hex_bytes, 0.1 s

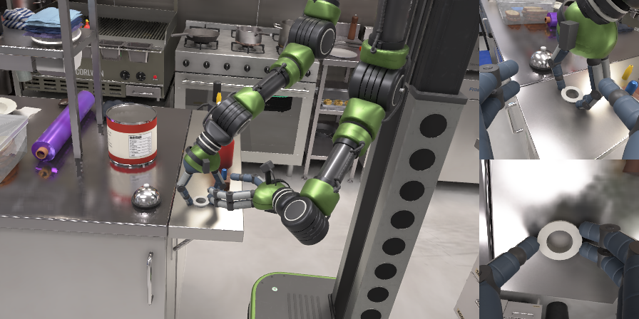R -44 635 943, 2 100 0, 95 -2 32, 39, tips 0 -29 145, 12 28 146, -12 27 146. L 16 547 872, -86 17 48, 48 0 88, 81, tips 0 50 146, 12 -48 147, -12 -48 147. Base. Camera 652, 4 48 88, 100 -9 0

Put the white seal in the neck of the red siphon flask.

80280D797800800800CF68008008008008008008007F28038008008008008008005A1800800800800800800800800800800800800
